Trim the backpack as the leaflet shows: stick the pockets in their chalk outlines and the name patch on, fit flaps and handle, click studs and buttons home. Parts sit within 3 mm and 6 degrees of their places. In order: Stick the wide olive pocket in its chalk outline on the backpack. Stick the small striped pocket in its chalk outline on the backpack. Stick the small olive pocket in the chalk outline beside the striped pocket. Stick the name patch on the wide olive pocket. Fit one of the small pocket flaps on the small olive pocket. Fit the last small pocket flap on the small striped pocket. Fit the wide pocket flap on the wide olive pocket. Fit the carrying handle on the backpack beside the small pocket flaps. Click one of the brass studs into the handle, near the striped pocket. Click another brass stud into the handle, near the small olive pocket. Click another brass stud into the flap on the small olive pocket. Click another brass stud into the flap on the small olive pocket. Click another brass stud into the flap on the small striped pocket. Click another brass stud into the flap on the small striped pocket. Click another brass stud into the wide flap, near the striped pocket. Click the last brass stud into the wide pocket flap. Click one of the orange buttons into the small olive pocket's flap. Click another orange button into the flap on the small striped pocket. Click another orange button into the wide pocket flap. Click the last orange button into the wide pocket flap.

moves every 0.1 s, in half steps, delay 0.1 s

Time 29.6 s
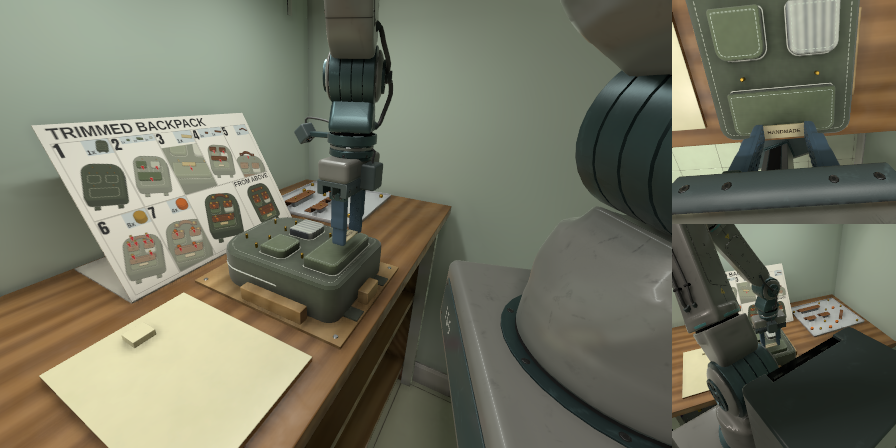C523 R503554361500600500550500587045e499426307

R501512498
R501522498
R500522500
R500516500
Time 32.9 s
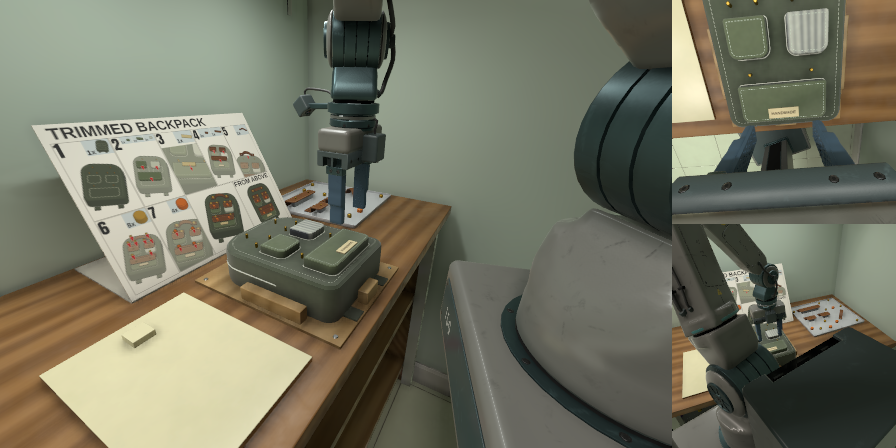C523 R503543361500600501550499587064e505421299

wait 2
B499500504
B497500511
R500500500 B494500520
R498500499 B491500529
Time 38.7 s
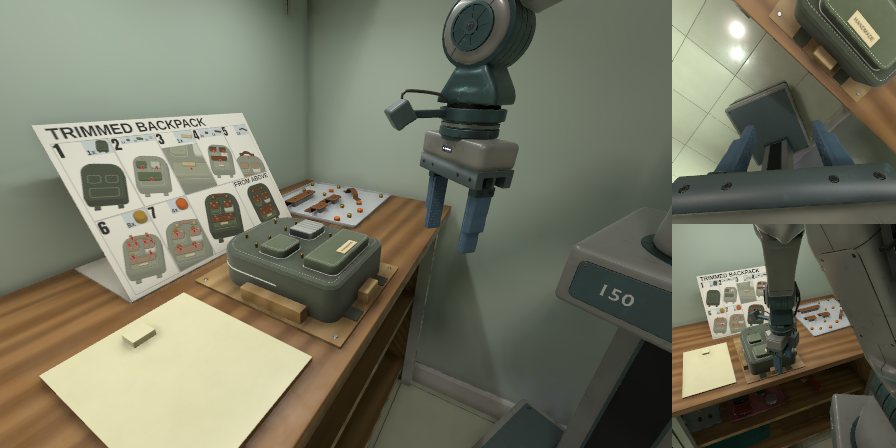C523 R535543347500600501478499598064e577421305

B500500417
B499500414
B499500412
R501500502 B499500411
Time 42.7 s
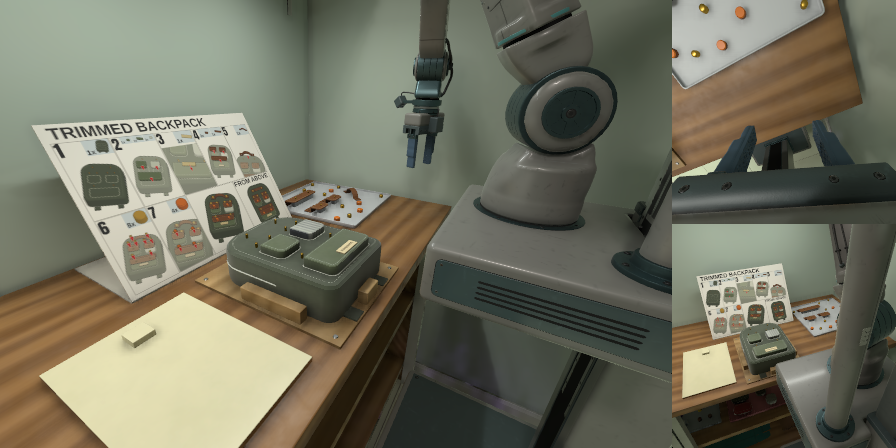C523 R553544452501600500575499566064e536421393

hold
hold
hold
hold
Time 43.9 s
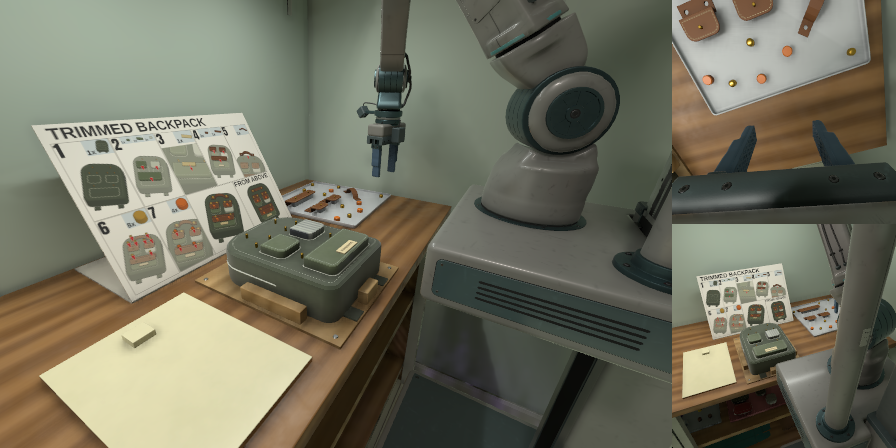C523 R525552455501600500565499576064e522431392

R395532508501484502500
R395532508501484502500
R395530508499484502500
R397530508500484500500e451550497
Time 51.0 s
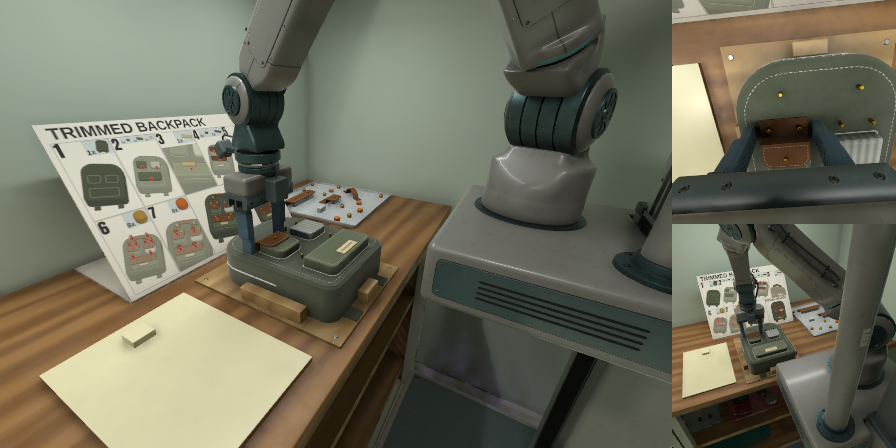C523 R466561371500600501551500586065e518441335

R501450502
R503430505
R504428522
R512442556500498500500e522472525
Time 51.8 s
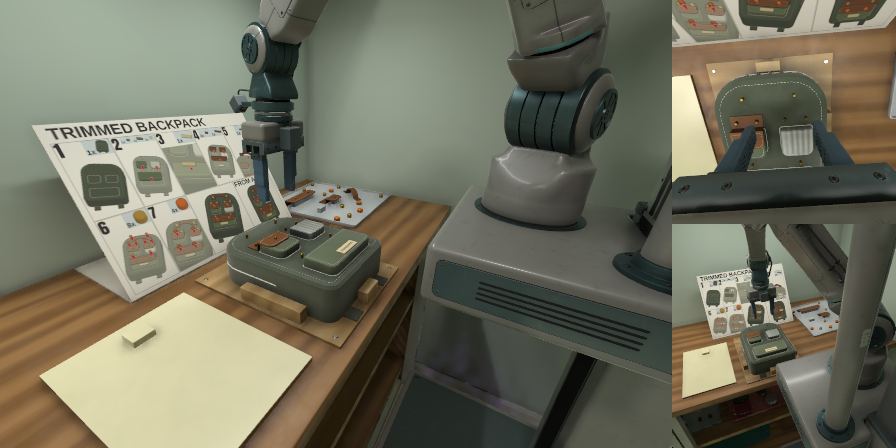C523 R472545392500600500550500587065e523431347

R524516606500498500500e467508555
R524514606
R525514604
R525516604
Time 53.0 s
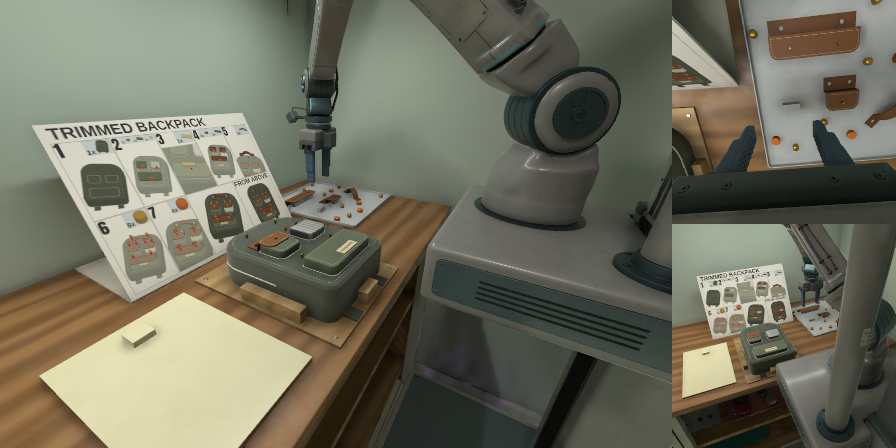C523 R488555458500600500548500588065e508444390

R522526599500498500500e492540575
R520540586e493546571
R516548563e493544558
R508548534e493534538
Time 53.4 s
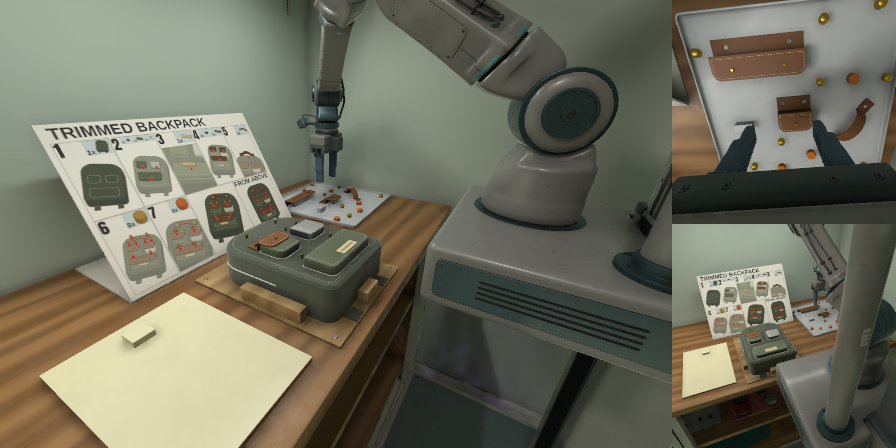C523 R492563476501600500547500588065e506453405

R503536511e493520517
R500518500
hold
hold
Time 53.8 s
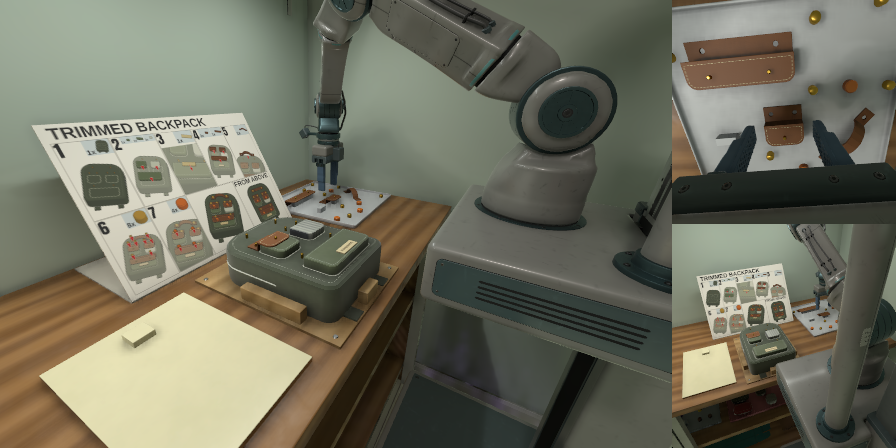C523 R492568477501600500547500588065e505456408

hold
hold
R501516498
R499534498
R500544500
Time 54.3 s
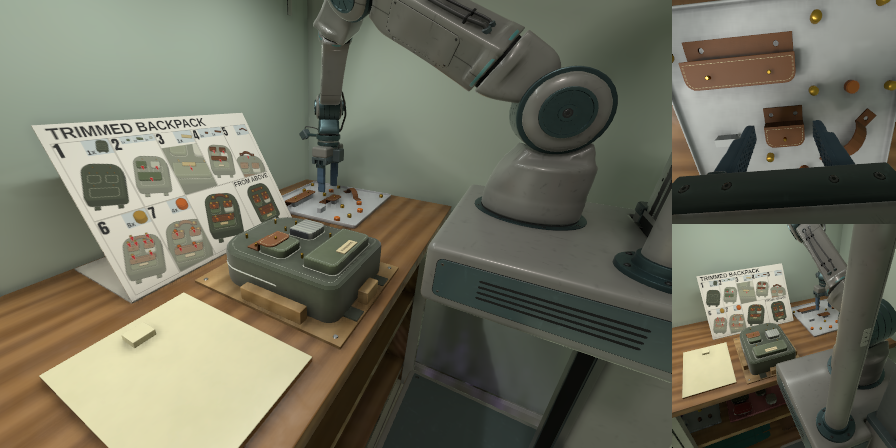C523 R492571477501600500547500588065e504458409

R500542500
R500534500
R500522500
R500510500
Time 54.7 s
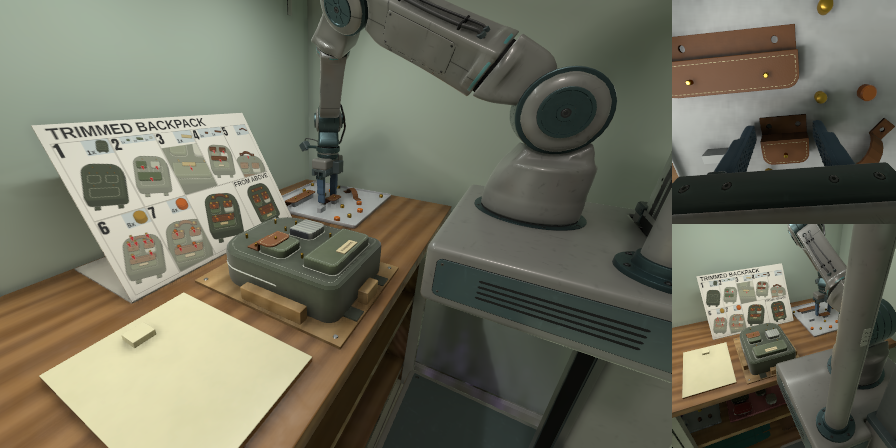C523 R492578477501600500547500588065e503462411

hold
hold
R500500500500500500478
hold
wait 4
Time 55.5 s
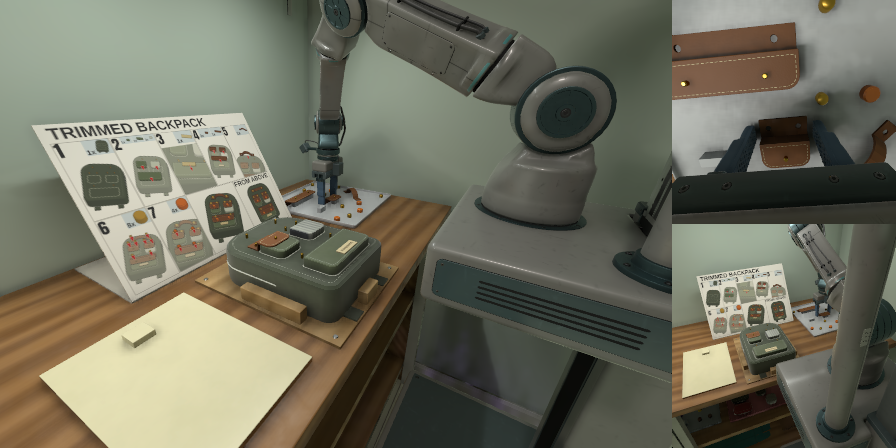C523 R492579477501600500547500588054e503462411

hold
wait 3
R500482500
R499462496
R495448475e505464464
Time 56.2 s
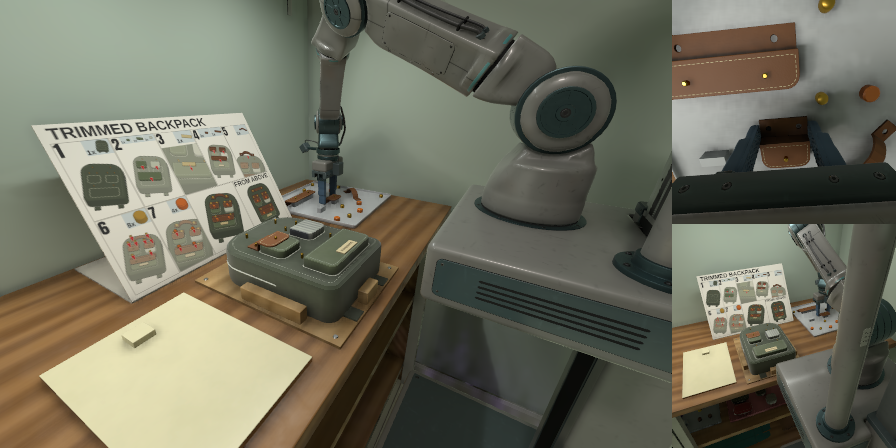C523 R492576477500600500547500588054e504460410

R492446451e504454445
R486450423e505448428
R484458403e508446419
R482466394500502500500e509450415
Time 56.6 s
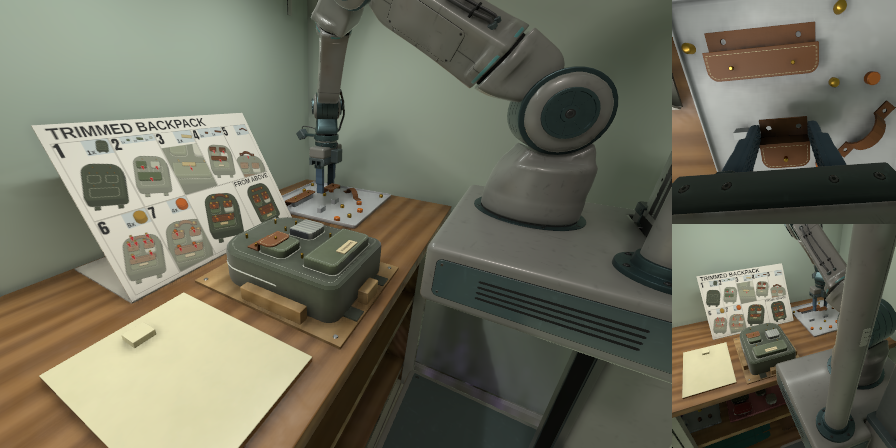C523 R490566465500600500547500588054e505449396

R483468392e514454414
R483468392
R483470392
R481470390500502500500
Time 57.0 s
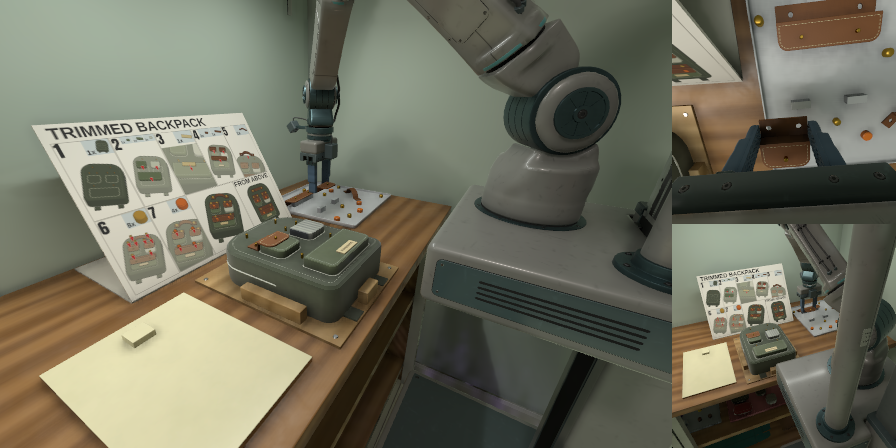C523 R486559442500600501548499588054e509440379

R483472390e528468416
R481478390e527476418
R481484390498502499500
R482492388
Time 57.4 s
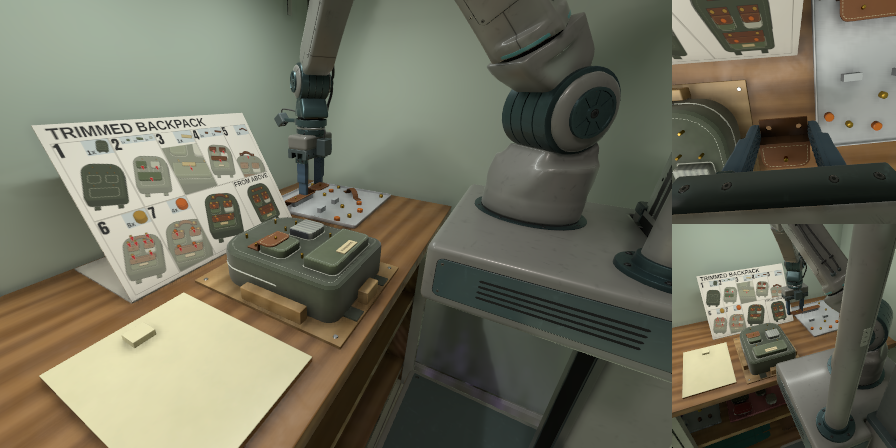C523 R482554419500600501549499587054e516434362

R482496388
R481504392500502500500e522498434
R484510401e515506438
R489518428
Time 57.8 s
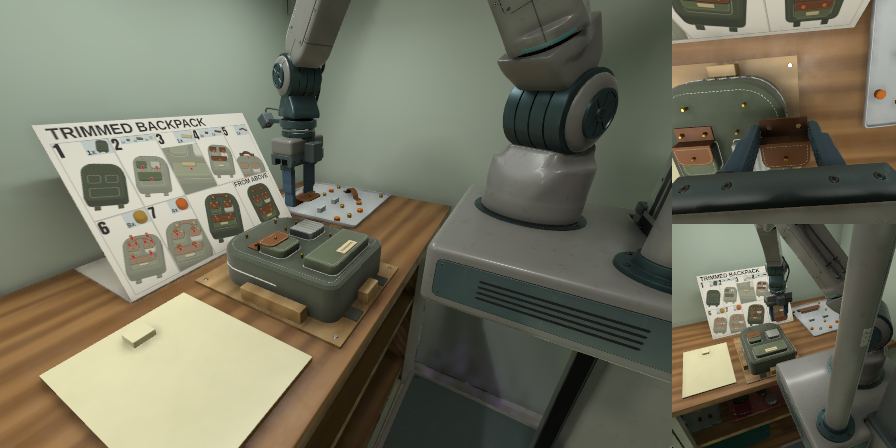C523 R478553396500600501550499587054e521433348

R494522458
R496516484
hold
hold
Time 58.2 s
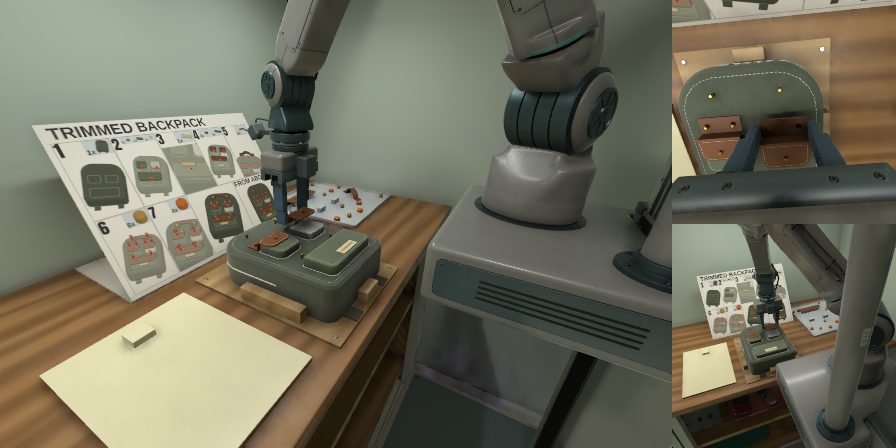C523 R477557388500600501550500587054e520434345

hold
R500500500
R500502500
R500510500
R500516500
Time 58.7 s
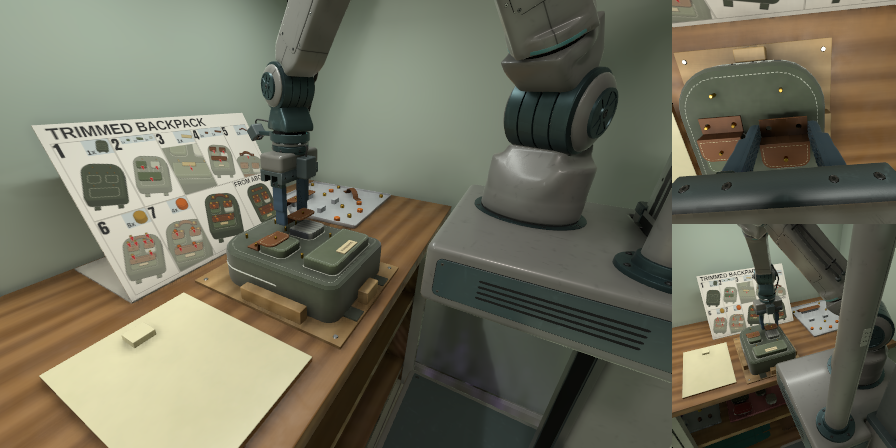C523 R477558388500600501550500586054e519434345

R500518500
R500516500
R500514500
R500510500
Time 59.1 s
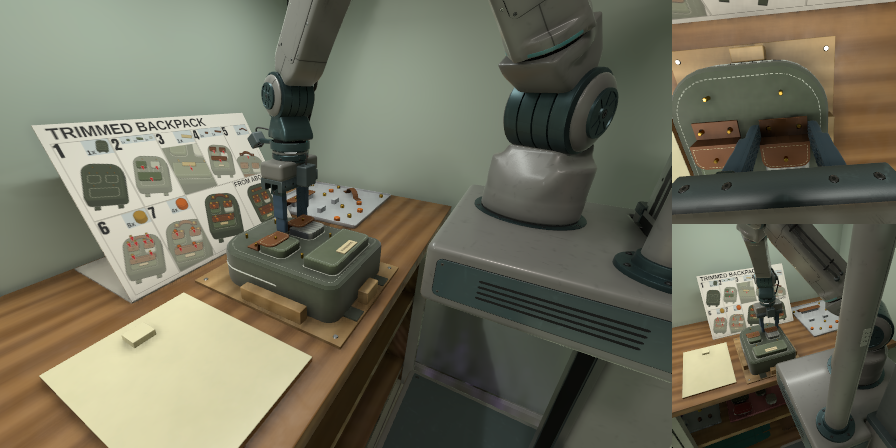C523 R476561388500600501550500587054e517436346

R502506501
hold
hold
hold
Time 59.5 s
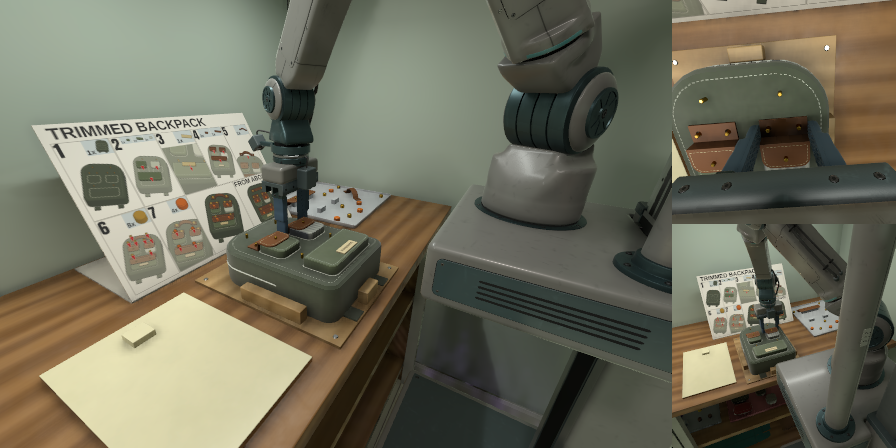C523 R477562388499600501550500587054e517436346

R500502500500500500511
hold
hold
hold
R500488500
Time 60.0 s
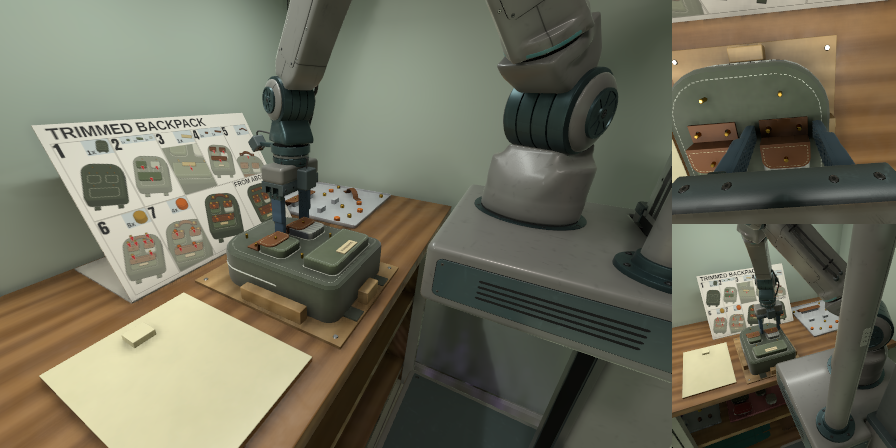C523 R477562388499600500550500587065e517436346

R500466500
R501446509500506500500
R503438524500518500500
R507452552500530500500e513490506
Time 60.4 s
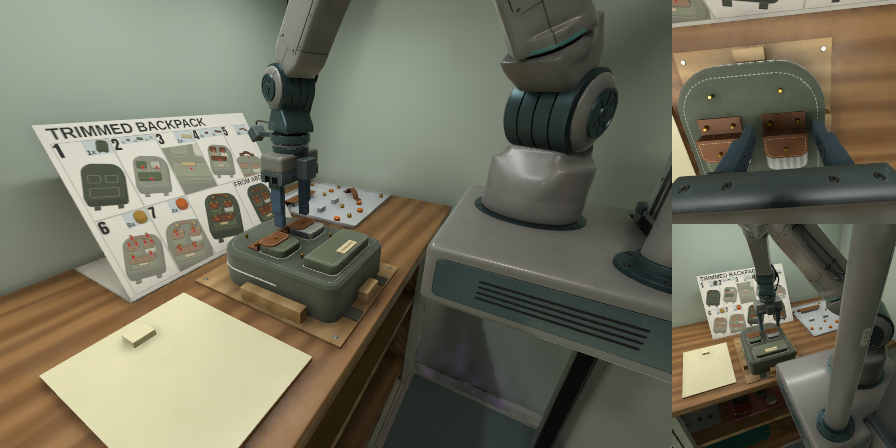C523 R477554389499600501553500585065e522432346

R510478583500540500500
R513502602499546498500
R515514609498548499500
R515518609500548500478
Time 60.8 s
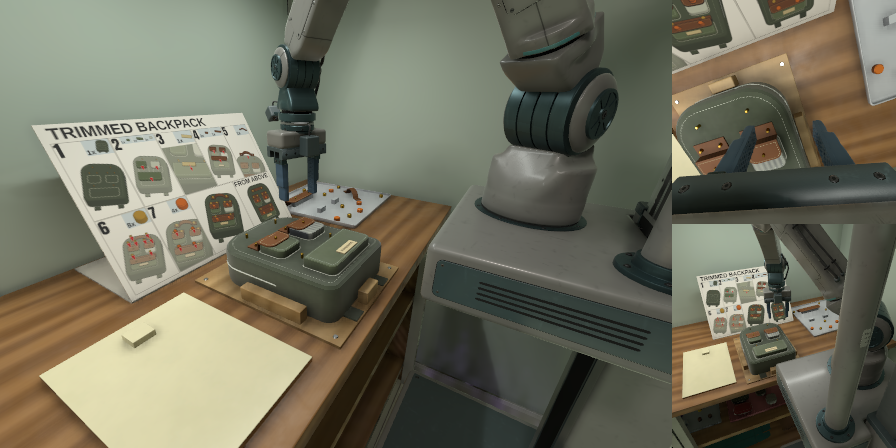C523 R479550407500600500575500566065e516435354

R515518607502550501500e449538551
R513518608502550501500e450542554
R515520607500548500500e454542561
R515520609500548500500e459544567
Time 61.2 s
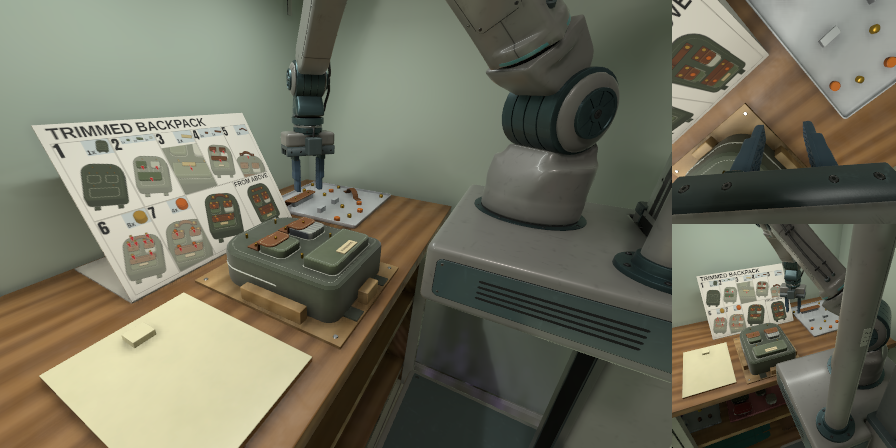C523 R482554429500600500594500535043e506443366

R513518608500548500500e462548568
R505518606500548500500e464552570
R498518608502548501500e467556574
R488520607502548501500e471560575
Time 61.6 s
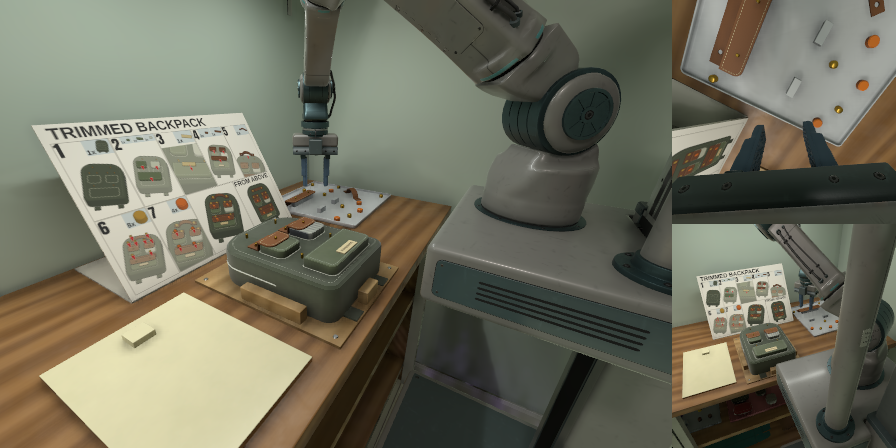C523 R484558452500600500600500500043e498454381

R479520604500548500500e477566577
R471520600499548502500e481570576
R469522595501546502500
R473524575502534501500
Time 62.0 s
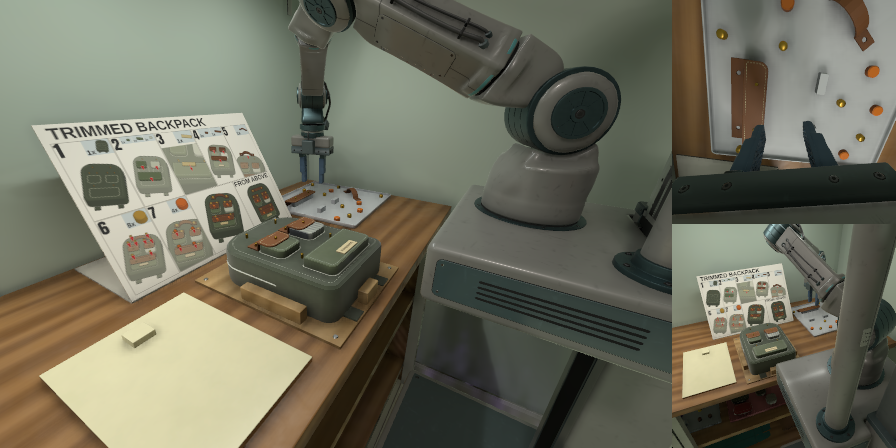C523 R480562474500600500594499465043e494468397

R481526549502518501500
R490522524
hold
R498502501
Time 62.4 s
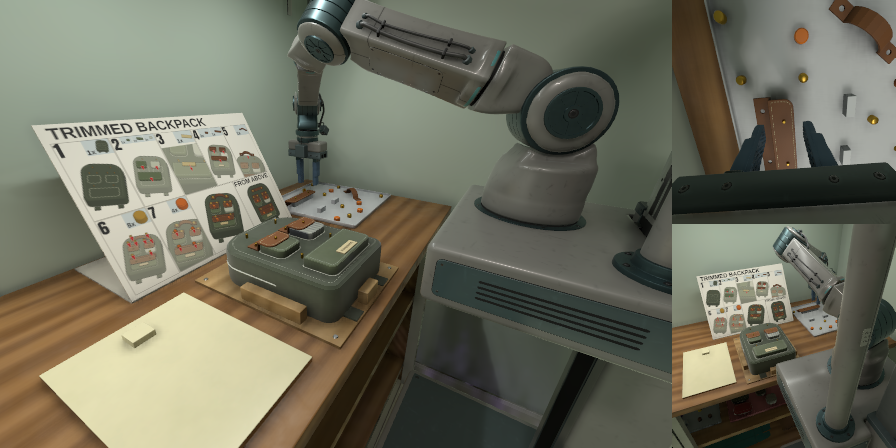C523 R477567483500600500589500454043e494475403

hold
R500500500500500500500
R500506500
R498516499
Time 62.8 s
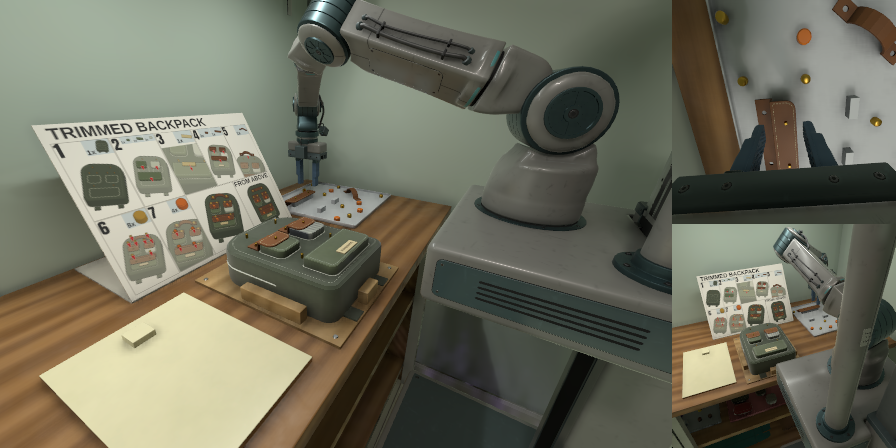C523 R477567483500600500589500454043e494475403

R498526499
R498528499
R500524500
R500518500
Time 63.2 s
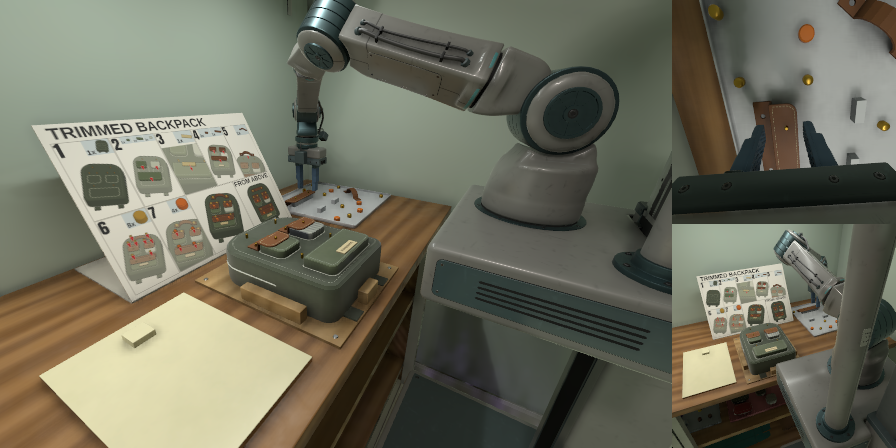C523 R476573483500600500589500454043e493478404

R502512501
hold
hold
R500500500500500500479
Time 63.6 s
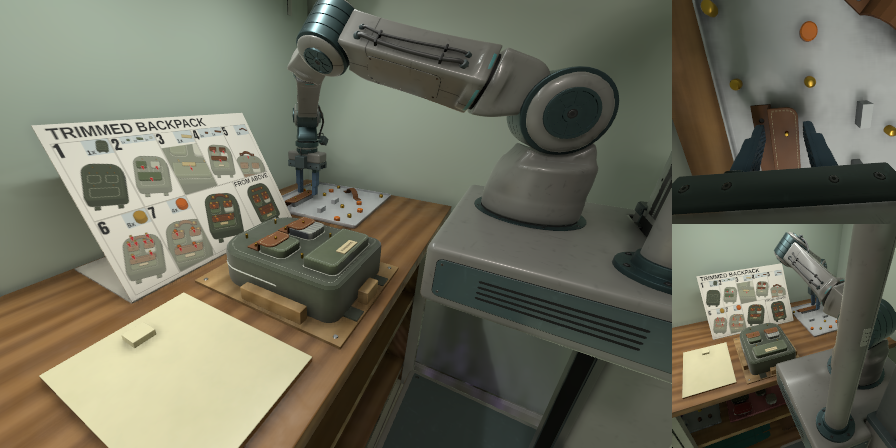C523 R476575483500600500589500454043e493479405

hold
hold
hold
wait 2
R500482500
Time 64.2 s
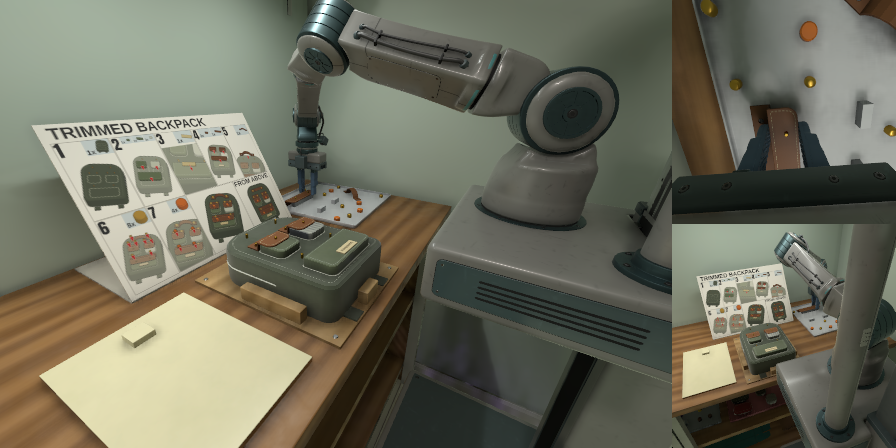C523 R476575483500600500589500454032e493479405

R502462499e502482488
R514442490
R532436478
R559444464500502500500
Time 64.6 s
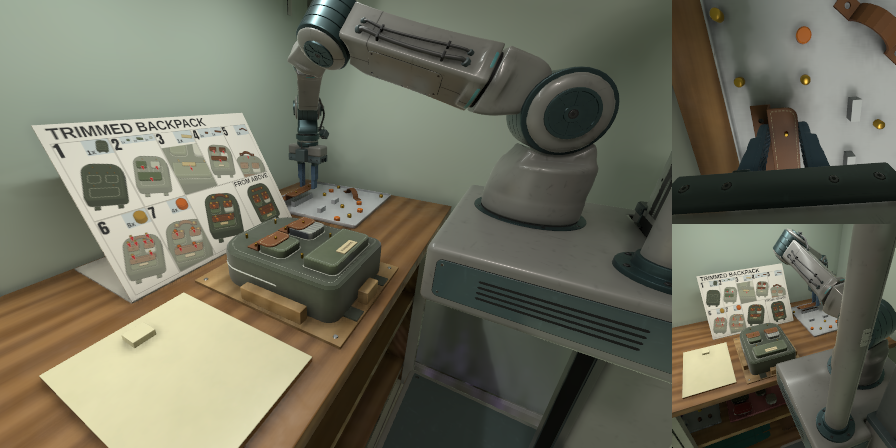C523 R478566482500600501589500454032e494471401

R582460450e516434455
R593472443e517438453
R594478439e520440456
R584478430499502498500e523440451
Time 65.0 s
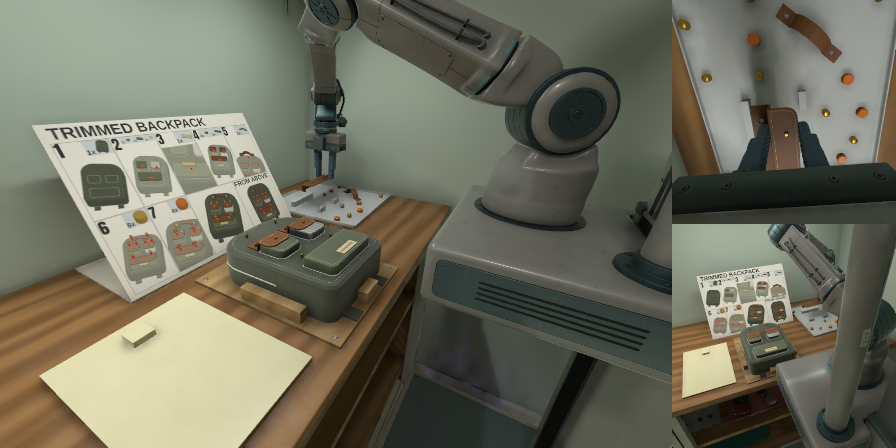C523 R495558471499600501588501453032e498457391

R572478415e526442441
R547478401e527446425
R522478394e529450413
R505478389e529458404
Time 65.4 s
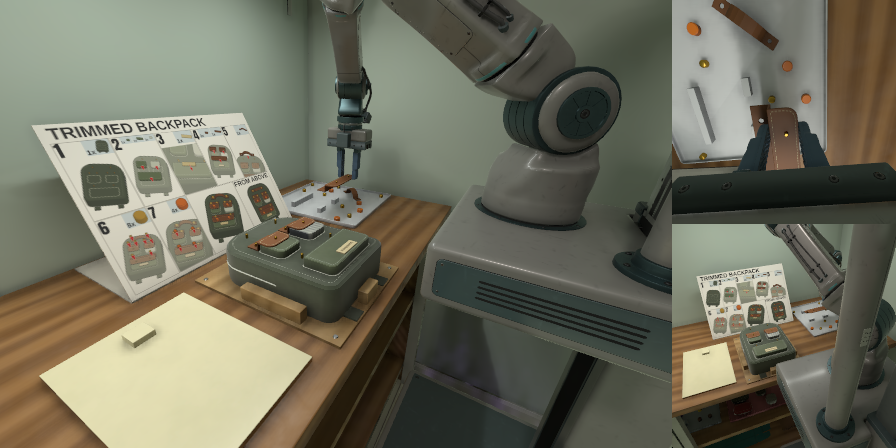C523 R508554453500600501588500452032e504445376

R495480388500502500500e532464401
R488484388e539468401
R488486388e544474403
R489490386498502499500
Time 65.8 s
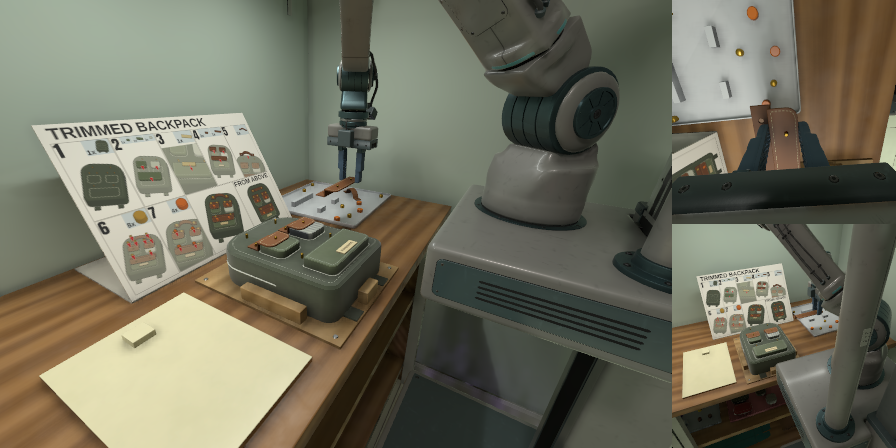C523 R506550429500600501587501452032e513438355

R489494386
R488498388
R488502388e554496412
R488502388e556502413
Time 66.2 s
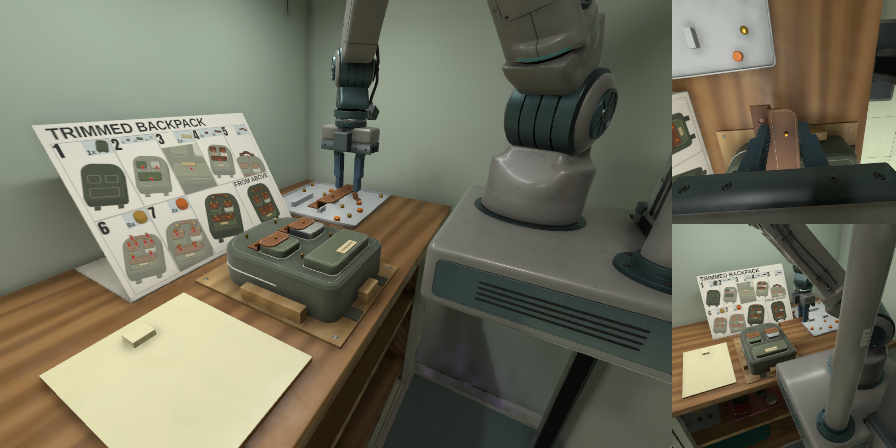C523 R504549405500600500587500451032e524435336

R489502386500502500500
R490506390
R491510399
R493516427
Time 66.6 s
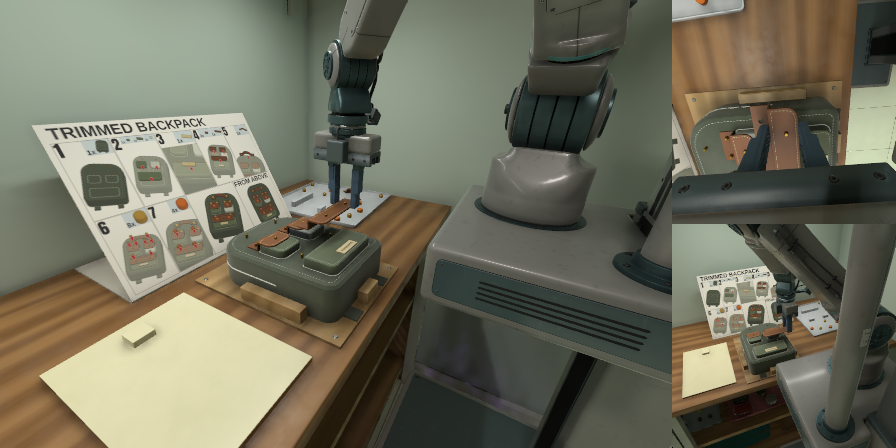C523 R501550382500600501586501450032e537436320

R496522459
R496516484
R499506496
hold
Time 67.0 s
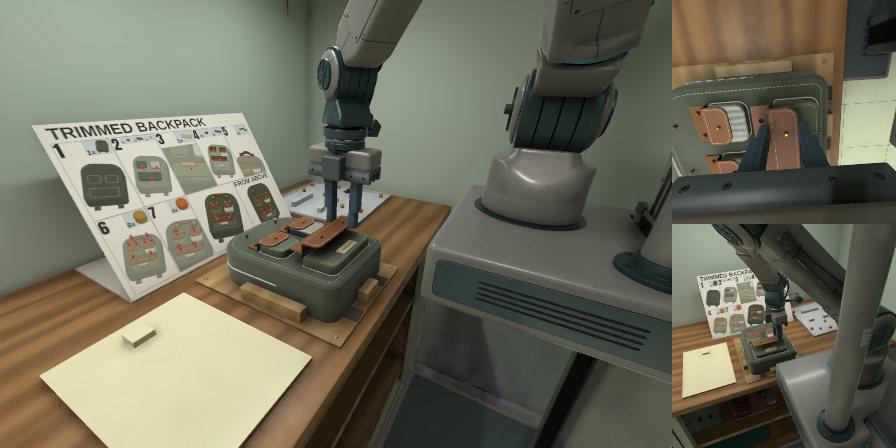C523 R500553374500600501587500450032e538437317

hold
R498508499e491508495
R499516498e485514495
R501518498e486512498
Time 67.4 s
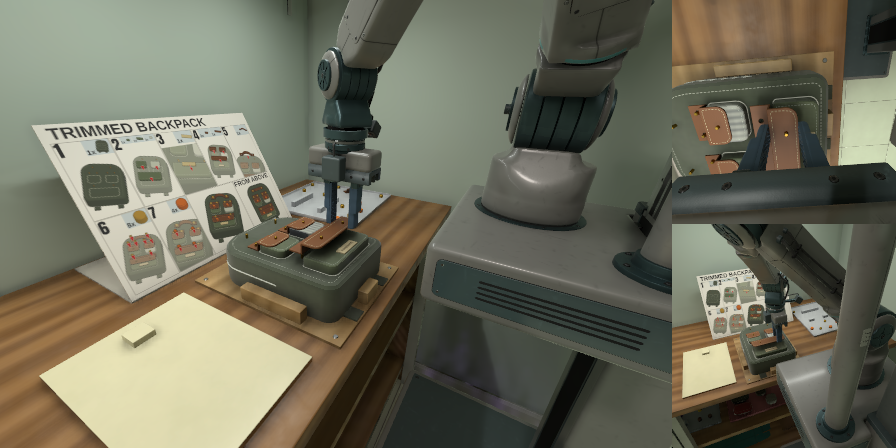C523 R500554373500600500586500450032e537439317

R500514500
R501512502
R499512502
hold
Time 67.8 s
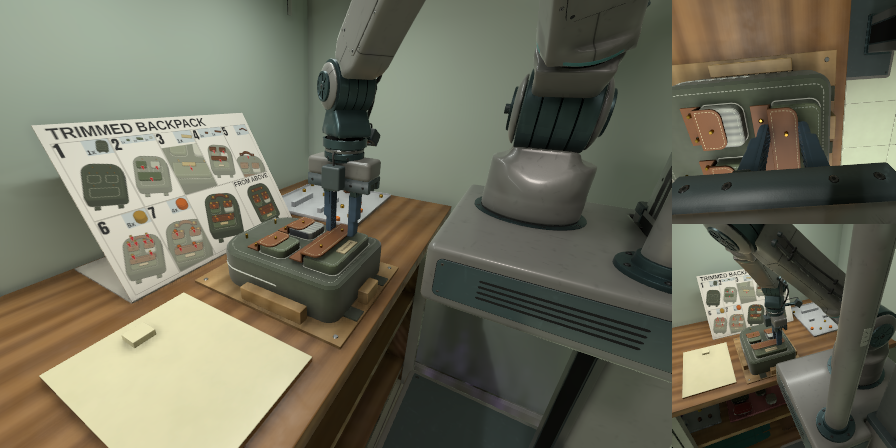C523 R500557373500600500587500450032e534440317

R500502500
hold
hold
R500500500500500500510
R500500500500500500508
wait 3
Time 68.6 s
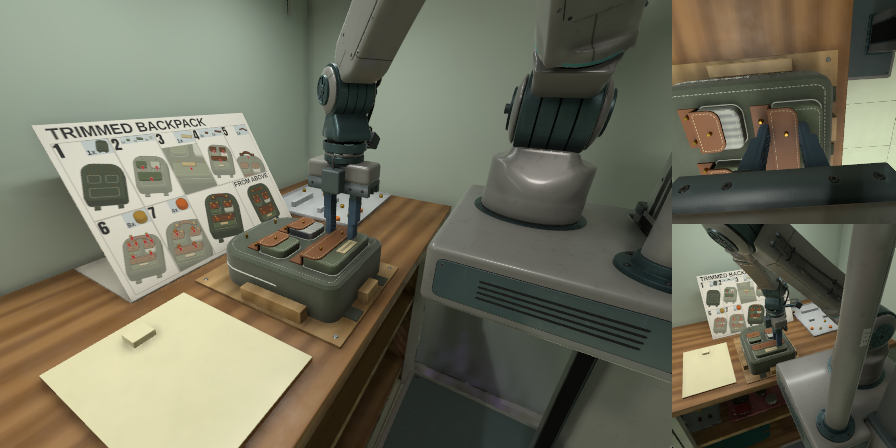C523 R500558373500600500587500450032e534440317

hold
hold
hold
R500488500
R500466500
